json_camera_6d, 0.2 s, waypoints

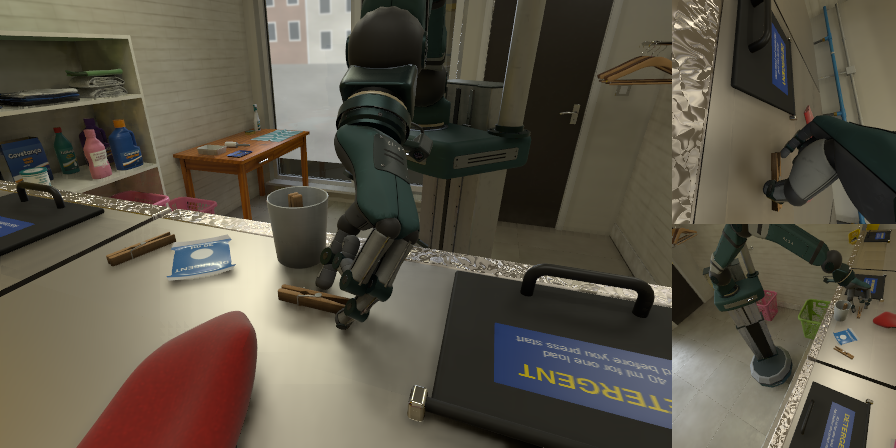R 1 59 314, -46 86 23, 30 39 -87, 24, tips 15 20 124, 15 74 125, 6 44 74. Camera 1489, -2 -91 -42
{"arm": {"position": [0.001, 0.059, 0.314], "rotation": [0.836, 0.330, 0.439, 0.300, 0.394, -0.869], "gripper": 0.024, "thumb": [0.015, 0.020, 0.124], "index": [0.015, 0.074, 0.125], "middle": [0.006, 0.044, 0.074]}}

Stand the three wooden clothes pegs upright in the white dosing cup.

{"arm": {"position": [0.002, 0.059, 0.316], "rotation": [0.836, 0.331, 0.439, 0.299, 0.396, -0.868], "gripper": 0.022, "thumb": [0.015, 0.022, 0.124], "index": [0.015, 0.072, 0.125], "middle": [0.006, 0.043, 0.074]}}
